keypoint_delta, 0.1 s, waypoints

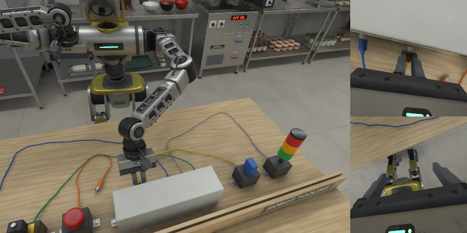R -344 435 698, 0 100 0, -98 0 -18, 110. L -77 640 362, 11 94 -32, -95 0 -32, 13. Base. Camera 687, 4 67 74, 100 -6 0

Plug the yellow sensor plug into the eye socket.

R500500499 L505501487516497493491497485 B501500500
